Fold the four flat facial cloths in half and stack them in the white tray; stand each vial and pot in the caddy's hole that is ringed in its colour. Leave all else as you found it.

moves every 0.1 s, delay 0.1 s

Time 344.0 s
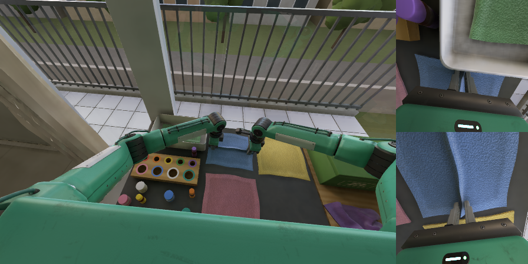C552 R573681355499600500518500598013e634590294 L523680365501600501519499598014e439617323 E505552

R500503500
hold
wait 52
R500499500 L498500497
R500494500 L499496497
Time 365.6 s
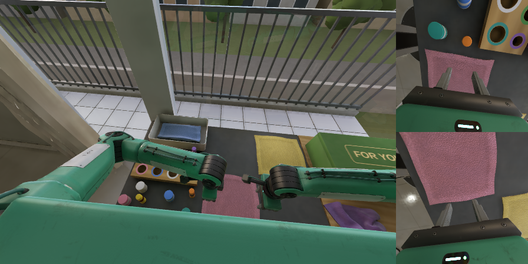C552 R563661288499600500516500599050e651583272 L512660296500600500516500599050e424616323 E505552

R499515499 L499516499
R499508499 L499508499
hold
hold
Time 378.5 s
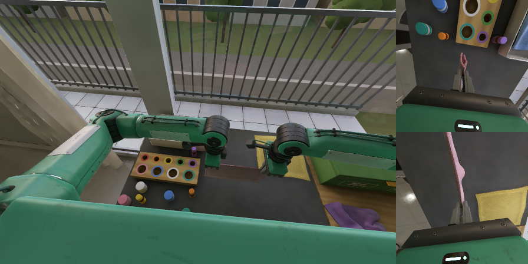C552 R565637311500600500515500599004e651570278 L515637318500600500515500599004e424597334 E505552

R500484524 L500484525500501500500
R500486521 L500486521
R500488517e494492510 L499488518
R500491513500501500500 L499491513
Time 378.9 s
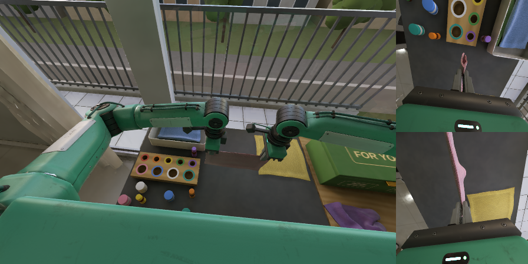C552 R566631321500600500515500599004e649567282 L515631329500600500516500599004e423592335 E505552

R500493509 L499494508
R499496504 L499497504
hold
hold
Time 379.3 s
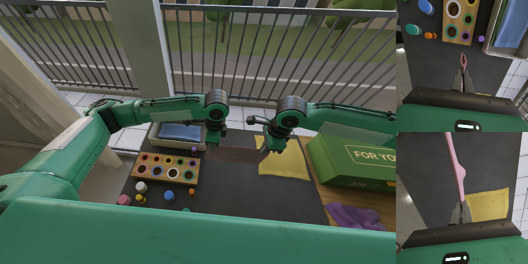C552 R566628326499600500516500599004e648565283 L515628333500600500516500599004e423589336 E505552

hold
hold
hold
hold
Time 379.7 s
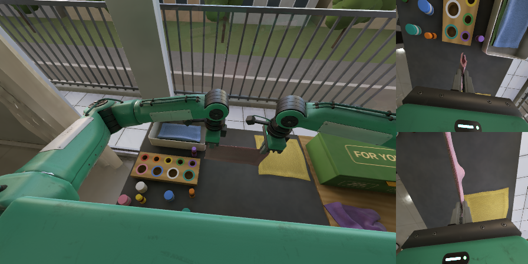C552 R566628326499600500516500599004e648565284 L515628333500600500516500599004e423589336 E505552

hold
hold
hold
hold
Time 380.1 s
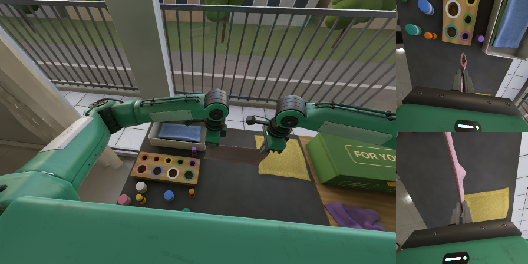C552 R566628326499600500516500599004e648565284 L515628333500600500516500599004e423589336 E505552

hold
R497499504501500499500 L496499504501500500500
R494499509 L493499509
R490499515 L490499516
R488499520501500500500 L487499521501500499500
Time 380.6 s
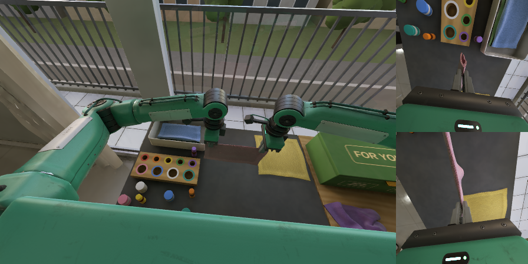C552 R565628328500600501516499599004e647565286 L514628336500600501516499599004e422589336 E505552

R485498527502500500500 L484499526502499499500
R482498531502500499500 L482499530503499500500
R481498533502500499500 L481499532
R481498533503499500500 L480499533502500500500
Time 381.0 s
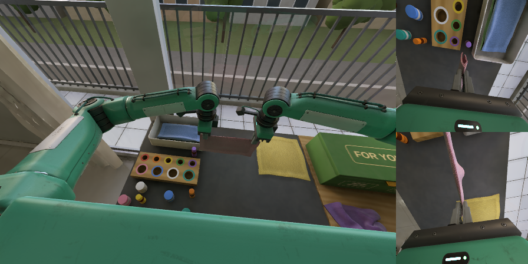C552 R559628339500600502516498599004e640566295 L508628347501600503515497599004e416587336 E505552

R481498533503499500500e478499523 L481499533503500499500
R481498533503500500500e475497524 L481498533
R481499533503500499500 L481498532503499500500
R481499533 L481499532503499500500
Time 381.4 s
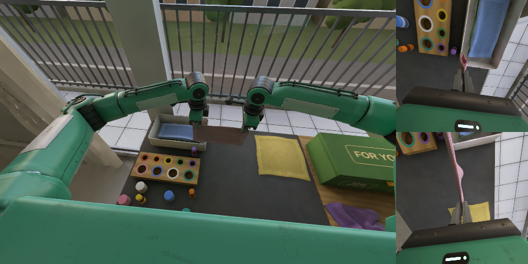C552 R551628354501600505515495599004e631566305 L500628361501600505515495599004e410585334 E505552

R479498532503500500500 L479499531
R477498530503500500500 L477499529502500500500
R474499527503500500500 L474499527503500499500
R471499525503500500500 L472499525503500499500e485494496
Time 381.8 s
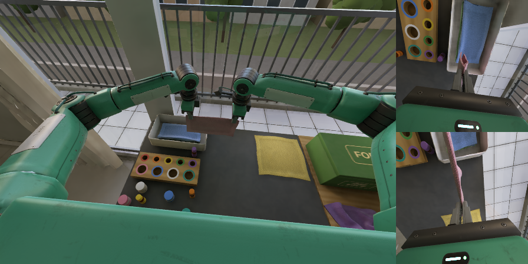C552 R542628368501600507515492599004e619566313 L491628375501600508515492599004e405583333 E505552

R470499523503499500500 L470499523503499500500e484494495
R469498522503499500500 L470499521503499500500e485494495
R469498522503500500500 L470499521e484497493
R469499522503500499500 L469499521503500500500
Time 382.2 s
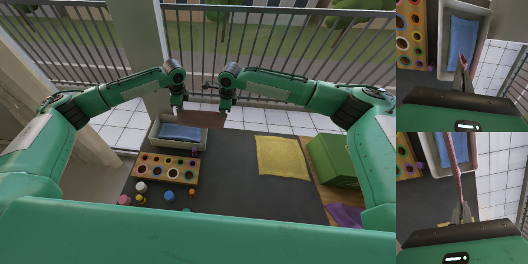C552 R530628378501599510514490598004e606567321 L479628386502599511514488598004e398580331 E505552

R469499521 L469499521
R469499521502500500500 L469499521502499500500
R470499520e462500510 L470499521
R470501520e461499508 L471501520501500500500
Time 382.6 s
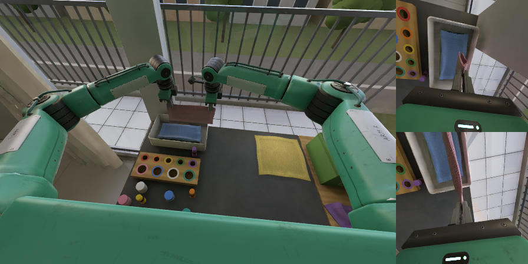C552 R516628388502599512514487598004e591567327 L465628395502599514514486598004e392579328 E505552

R474506518 L474506518
R479513514 L479513515
R486518509 L487518510
R493521505 L494521505
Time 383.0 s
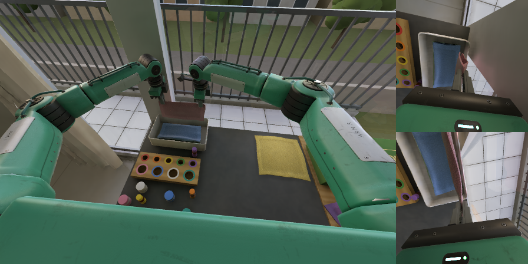C552 R505631397502599513514487598004e575568330 L454631404502599514514486598004e390579326 E505552

R498521502 L498520501
R501518500 L500517500
R501515498 L501515499
R501512499 L501513498
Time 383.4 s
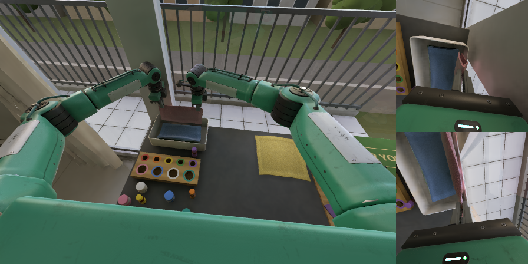C552 R503640398502599513514487598004e571573329 L452640405502599514514486598004e390583326 E505552

R501509499501500500500 L501508499
R501506499 L501505499
R501503499 L501502499
hold
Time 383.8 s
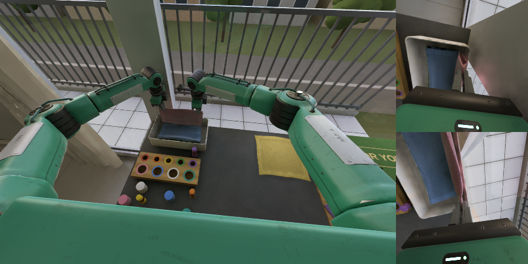C552 R503645398502599514514486598004e570576329 L452645405502599514514486598004e391585325 E505552

hold
hold
hold
R501498498
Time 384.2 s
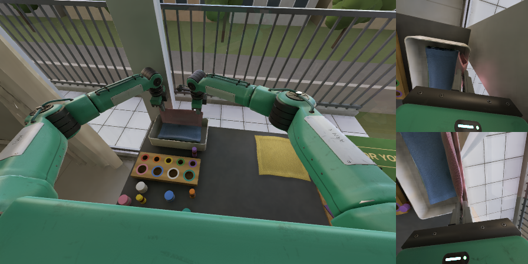C552 R503645398502599514514486598004e570576329 L452645405502599514514486598004e391585325 E505552

R502498498 L502498499
R503498498
hold
L501499498
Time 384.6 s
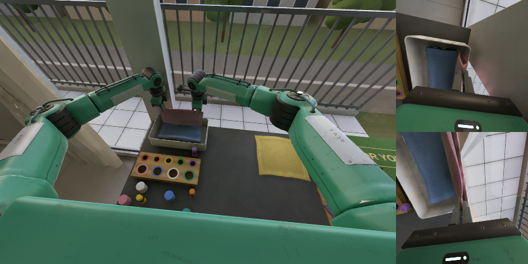C552 R503645398502599514514486598004e571576329 L452645405502599514514486598004e391585325 E505552

hold
hold
R501502499 L501501499
R501505498501500500500 L501504498501500500500
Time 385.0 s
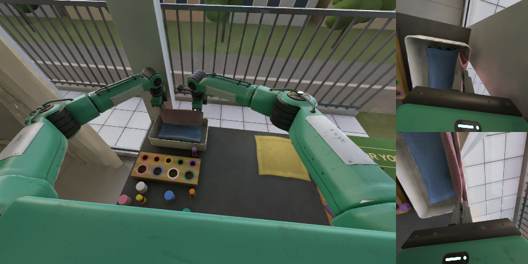C552 R503645398502599514514486598004e571576329 L452645405502599514514486598004e391585325 E505552

R500508495502500500500 L500508495502500500500
R499509492503500500500e502503499 L500509492e496503497
R499509489 L499509490502500499500e494502496
R500507488502500500500 L499507489503500499500
